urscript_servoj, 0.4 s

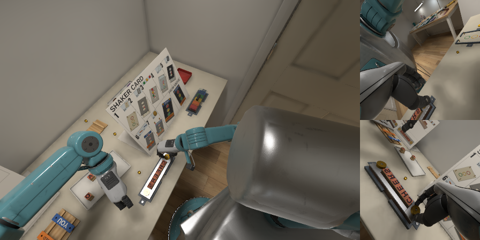R joints 47 16 -63 122 24 -88 34, 394 30 844, 0 0 -100, 74 68 0, 6, tips 8 32 124, 22 63 126, 7 44 70. L joints 103 54 -99 115 126 -99 -107, 325 243 943, -5 3 -100, 98 18 -5, 34, tips 15 -22 124, 24 -71 125, 6 -71 125. Torso joints 256. Base. Camera 167 146 1528, 43 -33 -84, -55 -83 4
servoj([0.8215, 0.2873, -1.1001, 2.1326, 0.4260, -1.5338, 0.5940]) # right
rq_move(238) # right
set_thumb([0.008, 0.032, 0.124]) # right
set_index([0.022, 0.063, 0.126]) # right
set_middle([0.007, 0.044, 0.070]) # right
servoj([1.8064, 0.9446, -1.7265, 2.0107, 2.2045, -1.7213, -1.8753]) # left
rq_move(166) # left
set_thumb([0.015, -0.022, 0.124]) # left
set_index([0.024, -0.071, 0.125]) # left
set_middle([0.006, -0.071, 0.125]) # left
set_torso([0.256])
set_base([0.000, 0.000, 0.0000])

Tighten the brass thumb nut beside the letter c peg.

servoj([0.8208, 0.2871, -1.1013, 2.1354, 0.4260, -1.5374, 0.5958]) # right
rq_move(232) # right
set_thumb([0.015, 0.028, 0.124]) # right
set_index([0.015, 0.065, 0.125]) # right
set_middle([0.007, 0.044, 0.071]) # right
servoj([1.8067, 0.9452, -1.7264, 2.0122, 2.2045, -1.7209, -1.8745]) # left
rq_move(165) # left
set_middle([0.006, -0.072, 0.125]) # left
set_base([0.000, 0.000, -0.0001])
